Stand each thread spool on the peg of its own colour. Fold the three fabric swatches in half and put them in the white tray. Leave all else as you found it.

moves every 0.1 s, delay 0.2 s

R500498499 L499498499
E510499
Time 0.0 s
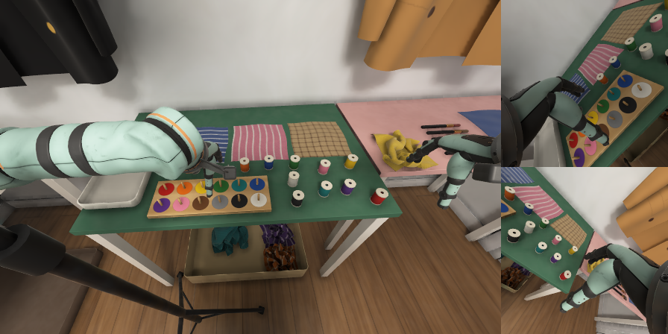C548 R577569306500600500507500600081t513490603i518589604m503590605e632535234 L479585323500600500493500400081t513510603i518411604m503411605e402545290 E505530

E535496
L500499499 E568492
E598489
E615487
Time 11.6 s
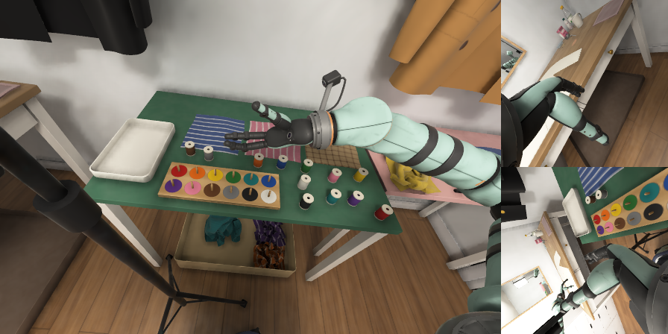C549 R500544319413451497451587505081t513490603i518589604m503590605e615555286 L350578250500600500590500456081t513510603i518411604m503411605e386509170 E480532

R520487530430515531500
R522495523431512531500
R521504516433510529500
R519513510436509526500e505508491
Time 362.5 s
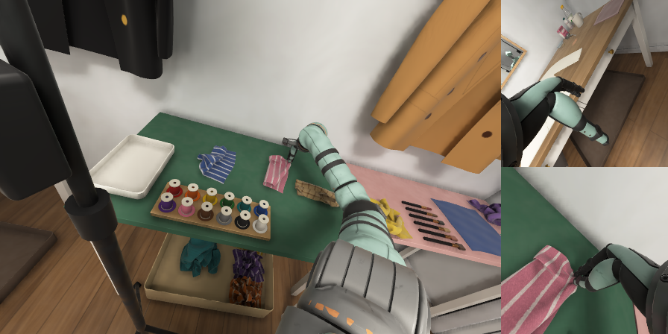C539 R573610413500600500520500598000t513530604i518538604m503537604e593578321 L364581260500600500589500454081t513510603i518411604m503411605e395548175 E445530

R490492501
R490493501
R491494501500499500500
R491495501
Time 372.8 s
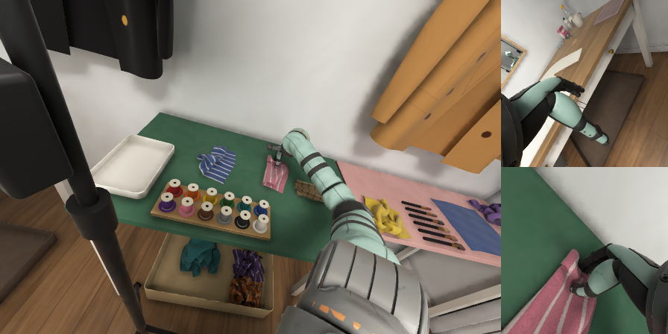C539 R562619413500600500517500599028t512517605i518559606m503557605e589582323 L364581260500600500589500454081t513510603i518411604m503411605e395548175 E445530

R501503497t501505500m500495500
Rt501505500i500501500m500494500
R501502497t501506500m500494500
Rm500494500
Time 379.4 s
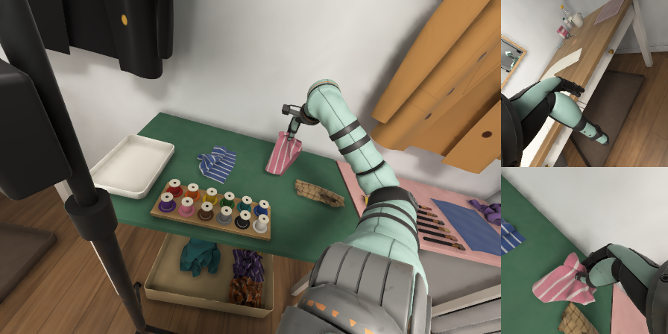C539 R555573390500600500514500599000t514538603i518551604m504547606e600561320 L364581260500600500589500454081t513510603i518411604m503411605e395548175 E445530

R498489496
R499492496
R499494497
R500495498
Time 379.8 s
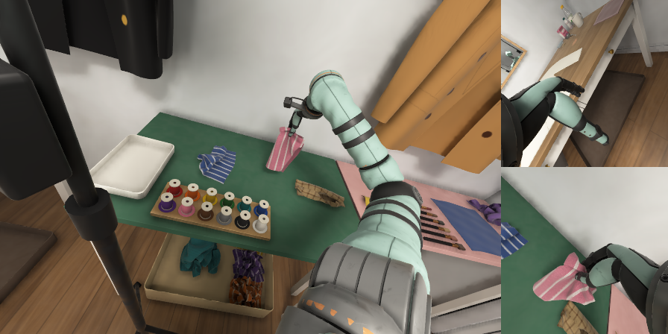C539 R554569389500600500514500599000t514538603i518551604m504547606e600559321 L364581260500600500589500454081t513510603i518411604m503411605e395548175 E445530

hold
hold
hold
hold
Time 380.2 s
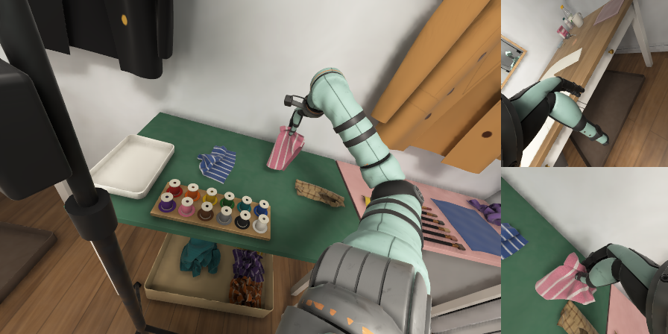C539 R554568389500600499514501599000t514538603i518551604m504547606e600558321 L364581260500600500589500454081t513510603i518411604m503411605e395548175 E445530

hold
hold
hold
R502498520
R503498531
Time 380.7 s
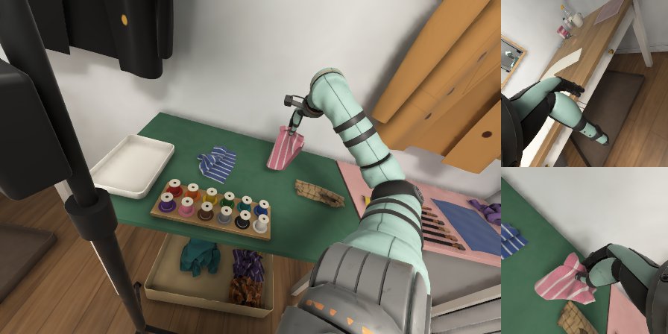C539 R554568389500600499514501599000t514538603i518551604m504547606e600558321 L364581260500600500589500454081t513510603i518411604m503411605e395548175 E445530

R498498487
R495498445e520509480
R501496487e501506498
R505497542500500500500
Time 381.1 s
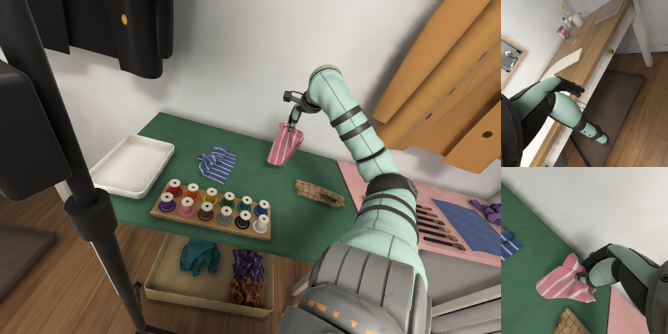C539 R553569389500600499514501599000t514538603i518551604m504547606e602559319 L364581260500600500589499454081t513510603i518411604m503411605e395548175 E445530

R500500508
R496501452
R499497467
R503495510
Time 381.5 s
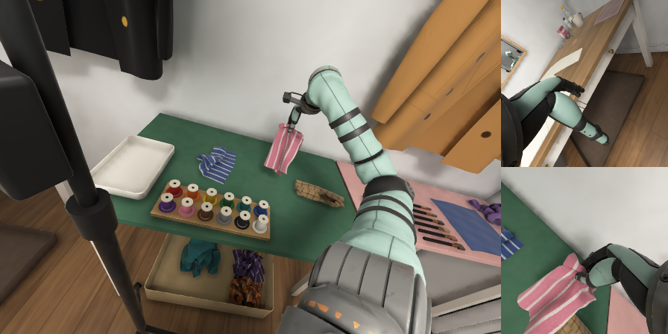C539 R552570392500600499513501599000t514538603i518551604m504547606e598560323 L364582259500600500589499455081t513510603i518411604m503411605e395549174 E445530

R502499520
R500500509
hold
hold
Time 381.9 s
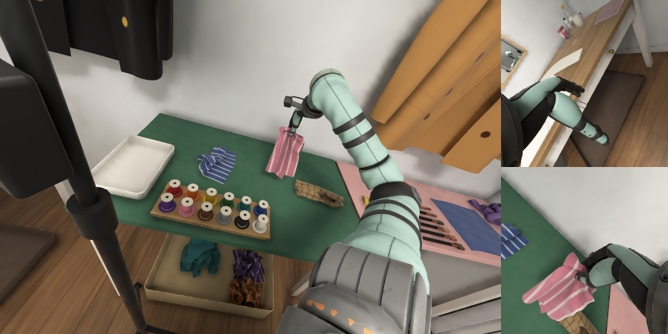C539 R552569389500600500513500599000t514538603i518551604m504547606e599560322 L364582259500600500589500455081t513510603i518411604m503411605e395549175 E445530

hold
hold
hold
hold
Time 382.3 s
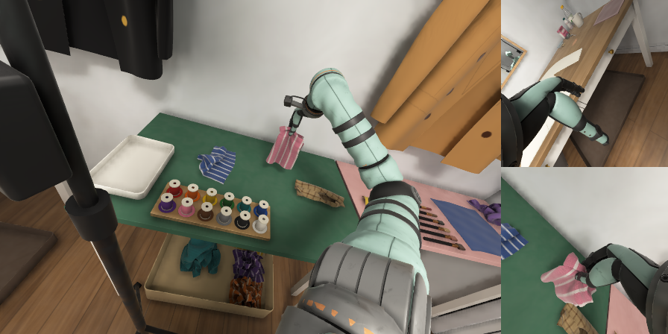C539 R553568389500600500513500599000t514538603i518551604m504547606e600559321 L364581260500600500589500454081t513510603i518411604m503411605e395548175 E445530

hold
hold
hold
hold
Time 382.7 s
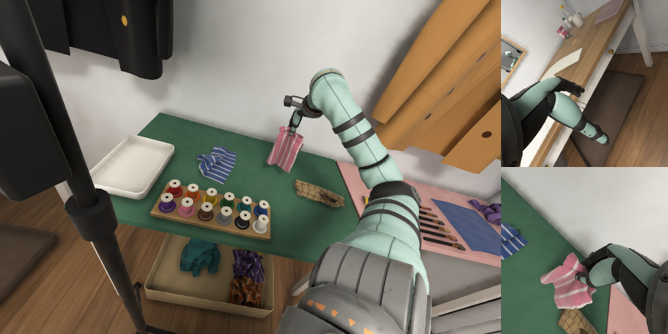C539 R553568389500600500513500599000t514538603i518551604m504547606e600559321 L364581260500600500589500454081t513510603i518411604m503411605e395548175 E445530

hold
hold
hold
hold
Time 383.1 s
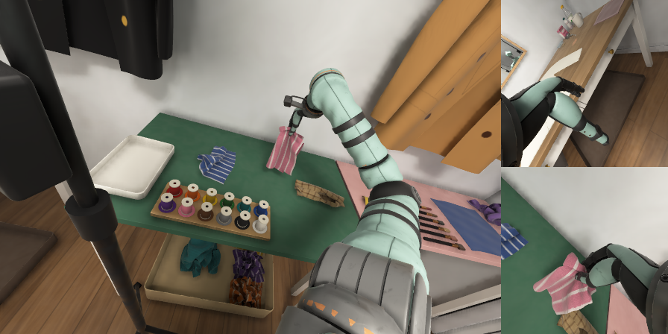C539 R553568389500600500514500599000t514538603i518551604m504547606e600559321 L364581260500600500589500454081t513510603i518411604m503411605e395548175 E445530

hold
hold
hold
hold
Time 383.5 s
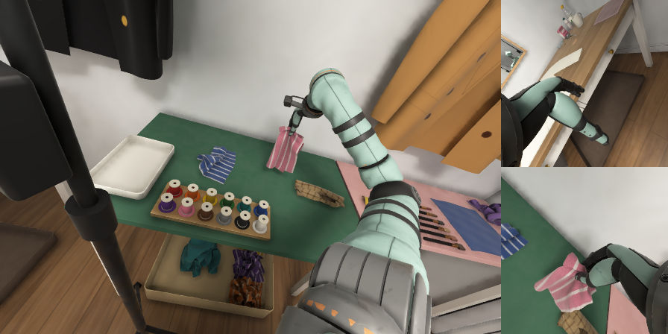C539 R553568389500600500513500599000t514538603i518551604m504547606e600559321 L364581260500600500589500454081t513510603i518411604m503411605e395548175 E445530

hold
hold
hold
hold
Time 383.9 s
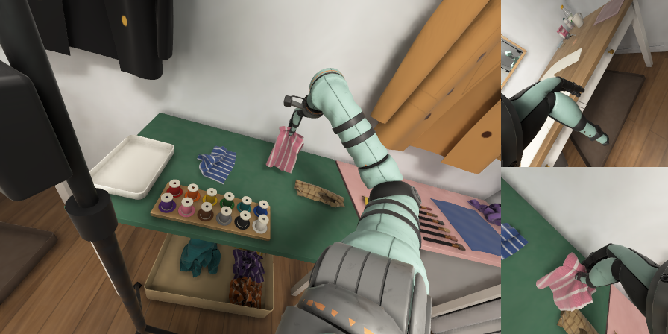C539 R553568389500600500513500599000t514538603i518551604m504547606e600559321 L364581260500600500589500454081t513510603i518411604m503411605e395548175 E445530

hold
hold
hold
hold
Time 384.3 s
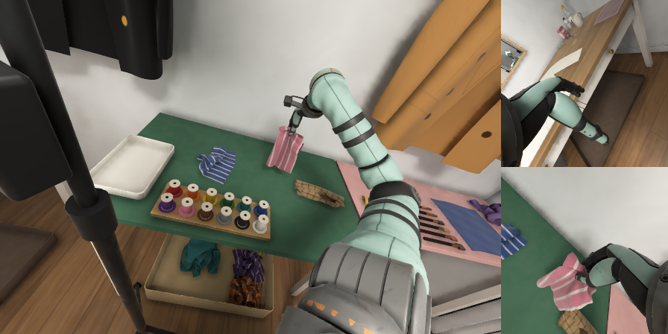C539 R553568389500600500513500599000t514538603i518551604m504547606e600559321 L364581260500600500589500454081t513510603i518411604m503411605e395548175 E445530

hold
hold
hold
hold
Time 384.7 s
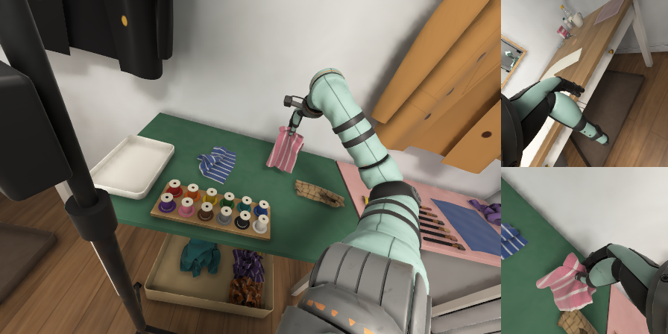C539 R553568389500600500513500599000t514538603i518551604m504547606e600559321 L364581260500600500589500454081t513510603i518411604m503411605e395548175 E445530

hold
hold
R499498499
R498498499500499501500
R496498499501499502500
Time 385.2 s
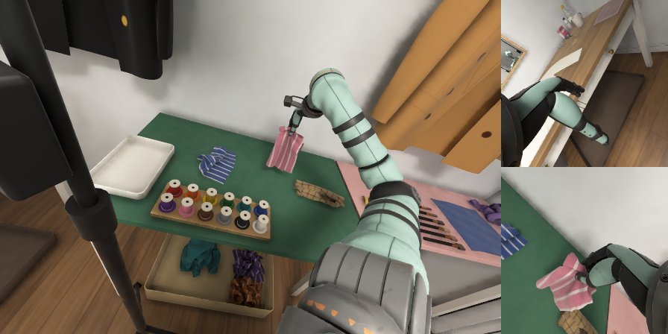C539 R553568389500600500514500599000t514538603i518551604m504547606e600559321 L364581260500600500589500454081t513510603i518411604m503411605e395548175 E445530

R494498499501499502500
R492498500500499503500
R489498500500498504500
R487498500501497505500
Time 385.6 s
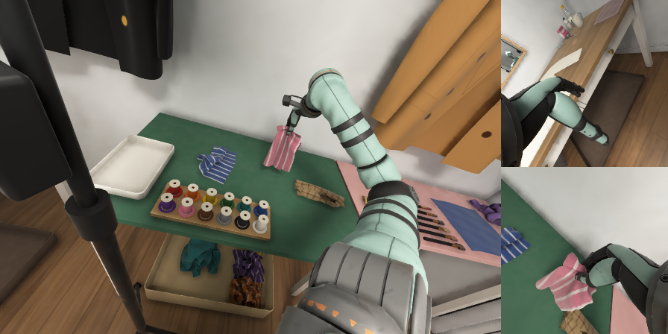C539 R551568389497600500512500599000t514538603i518551604m504547606e599560322 L364581260500600500589500454081t513510603i518411604m503411605e395548175 E445530

R485498501502497506500
R484498501501497507500
R481498501501497508500e492507506
R479498501502496508500
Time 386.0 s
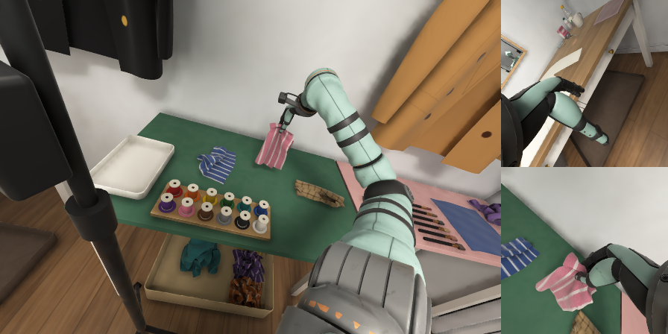C539 R544569390489599501508500600000t514538603i518551604m504547606e598561323 L364581260500600500589500454081t513510603i518411604m503411605e395548175 E445530

R477498502502496509500
R475498502501496510500
R473498502501495510500
R470498503502496509500
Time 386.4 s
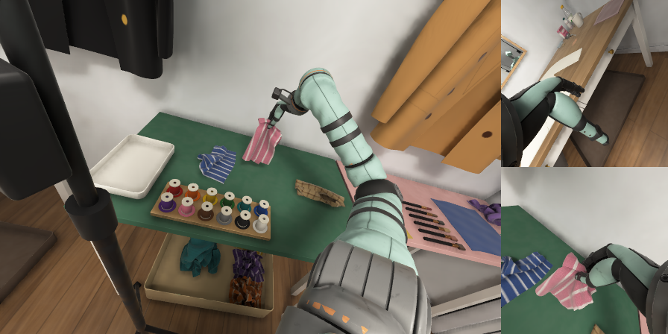C539 R534568391477597502503498600000t515538603i518551604m504547606e595563325 L364581260500600500589500454081t513510603i518411604m503411605e395548175 E445530

R468498503502498506500
R466498503501499503500
R465498503e483484514
R466498503e480481515
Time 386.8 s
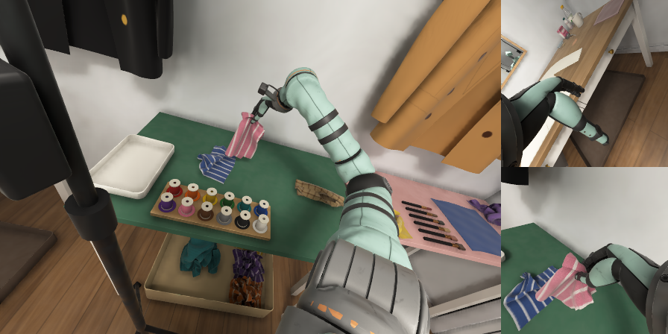C539 R520568393466594503498497600000t515538603i518551604m504547606e590563329 L364581260500600500589500454081t513510603i518411604m503411605e395548175 E445530

R466498503e480477514
R466498502e479475513
R469497500e480476510
R481497499
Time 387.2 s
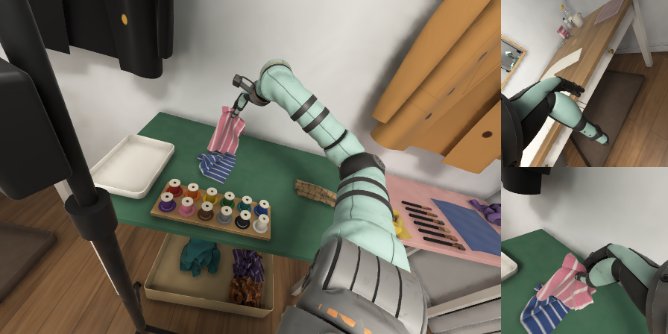C539 R502568396466594502498497600000t515538603i518551604m504547606e580552336 L365581260500600500589500454081t513510603i518411604m503411605e395548175 E445530

hold
hold
hold
hold
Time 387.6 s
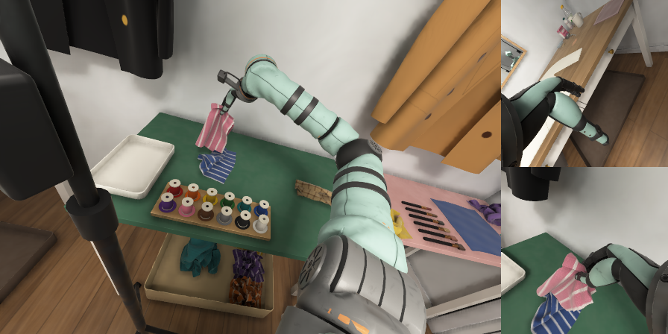C539 R497568396466594503498496600000t515538603i518551604m504547606e578548337 L365581260500600500589500454081t513510603i518411604m503411605e395548175 E445530

hold
hold
hold
R486498497
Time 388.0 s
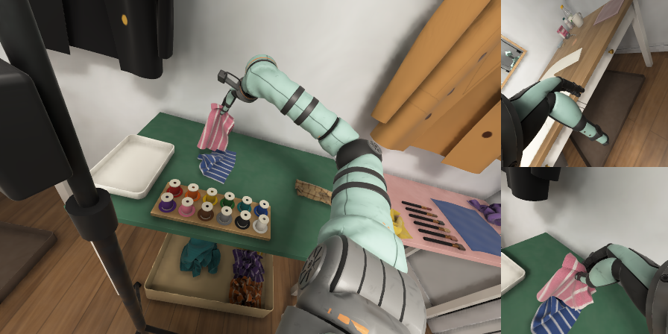C539 R497568396466594503498496600000t515538603i518551604m504547606e578548337 L365581260500600500589500454081t513510603i518411604m503411605e395548175 E445530

R471498496e475498511
R466497495
R465498492
R467497489
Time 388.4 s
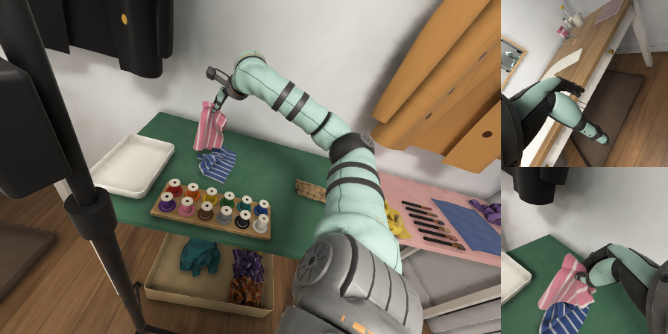C539 R487568395466594503498497600000t515538603i518551604m504547606e569548341 L364581260500600500589500454081t513510603i518411604m503411605e395548175 E445530

R468498486
R469498484
R469499482
R471499480
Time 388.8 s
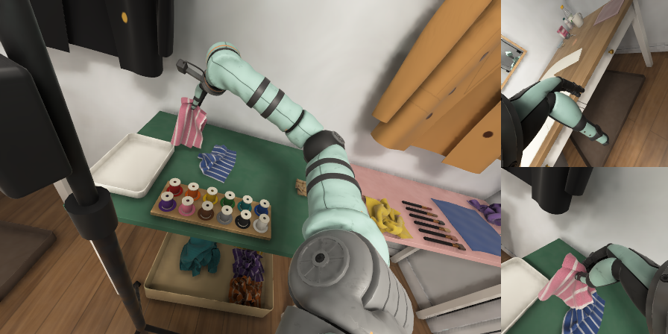C539 R473568390466594503498496600000t515538603i518551604m504547606e557552344 L365580259500600500589500454081t513510603i518411604m503411605e395547175 E445530

R473499478
R475499476
R477499474
R479499475
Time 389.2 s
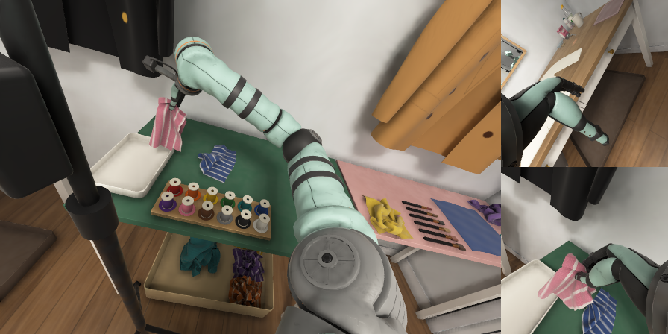C539 R460568381466594503498496600000t515538603i518551604m504547606e546555346 L365580259500600500589500454081t513510603i518411604m503411605e395547175 E445530

R481499475
R484499476
R486499478
R488499480
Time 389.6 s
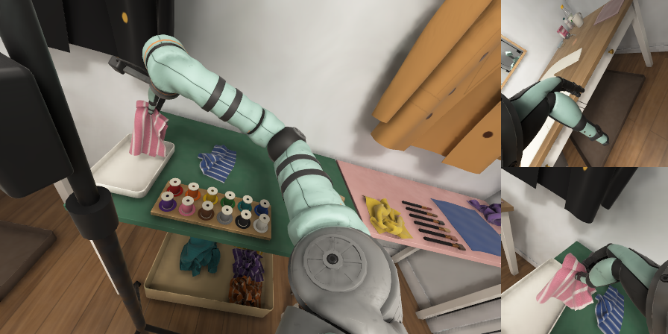C539 R452569370466594503498496600000t515538603i518551604m504547606e537556346 L365580259500600500589500454081t513510603i518411604m503411605e395547175 E445530

R489498481
R490499483
R492499485
R493499487
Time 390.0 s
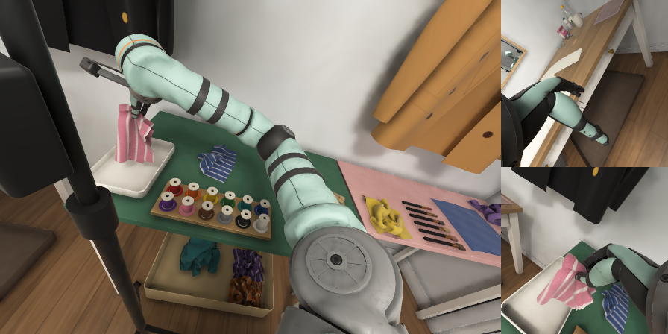C539 R446569362466594503498496600000t515538603i518551604m504547606e532556345 L365580259500600500589500454081t513510603i518411604m503411605e396547175 E445530

R494498489
R496499491
R497499493
R498498495
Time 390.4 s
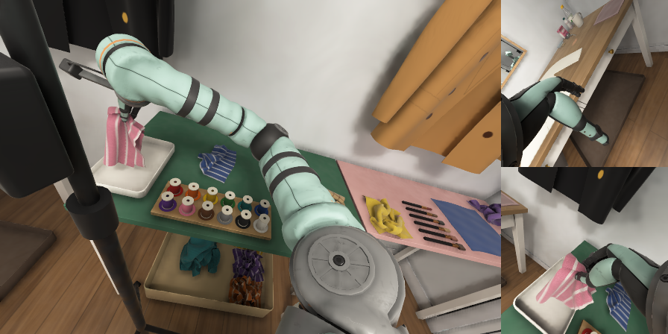C539 R443569357466594503498496600000t515538603i518551604m504547606e528556345 L365580259500600500589500454081t513510603i518411604m503411605e396547175 E445530

R499498496
hold
hold
hold
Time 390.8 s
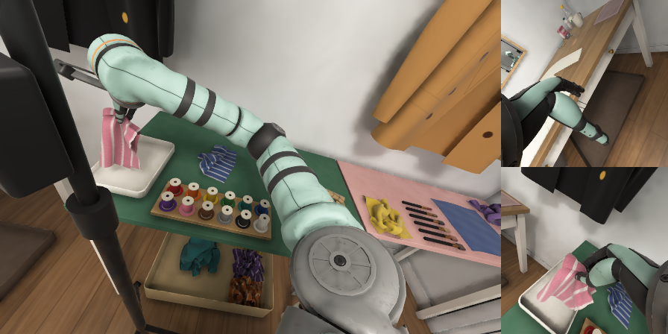C539 R442569356466594503498496600000t515538603i518551604m504547606e527555344 L365580259500600500589500454081t513510603i518411604m503411605e396547175 E445530

hold
hold
hold
hold
